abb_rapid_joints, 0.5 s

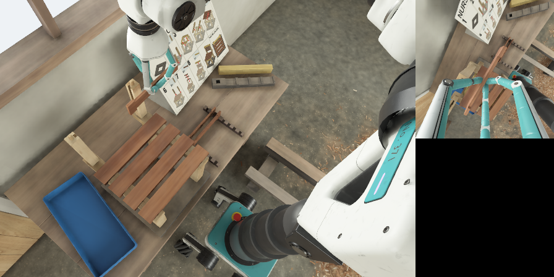R joints 84 35 -89 121 83 -90 -94, 488 -57 378, 2 0 -100, -100 1 -2, 2, tips 0 -11 198, 5 4 198, -3 4 199. Torso joints 470. Base. Camera 176 205 966, 18 -36 -92, -79 -60 8
MoveAbsJ [83.5,35.2,-89.1,120.5,82.6,-90.4,-94.4], vmax, fine, tool0;
g_MoveTo 2.3;
Set_thumb [0.0,-11.2,198.5];
Set_index [4.7,4.1,198.4];
Set_middle [-3.1,4.2,198.7];
Set_torso [469.6];
Set_base [0.0,0.0,0.0];

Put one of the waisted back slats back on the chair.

MoveAbsJ [86.6,17.3,-86.7,103.3,85.7,-93.1,-94.0], vmax, fine, tool0;
g_MoveTo 18.6;
Set_thumb [0.0,7.3,191.1];
Set_index [-15.4,-9.0,187.7];
Set_middle [18.7,-11.0,186.8];
